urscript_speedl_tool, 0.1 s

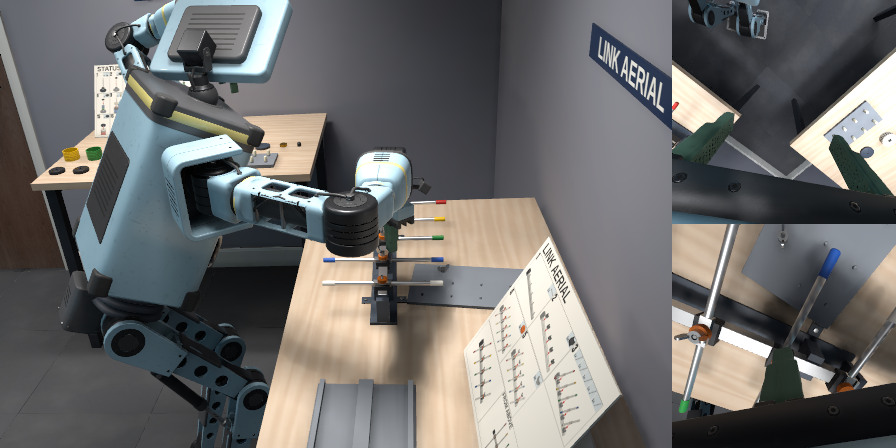R 76 753 1332, -1 100 0, 55 0 -83, 0. L -347 491 1877, 0 100 0, -43 0 90, 110. Base. Camera 1628, -3 46 89, 100 7 0

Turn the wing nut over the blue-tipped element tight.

speedl(in_tool([0.000, 0.003, -0.001, 0.00, 0.00, 0.00]), a=5) # right
rq_move(255) # right
speedl(in_tool([0.000, 0.000, 0.000, 0.00, 0.00, 0.00]), a=5) # left
rq_move(0) # left
set_base([0.000, 0.000, 0.00])
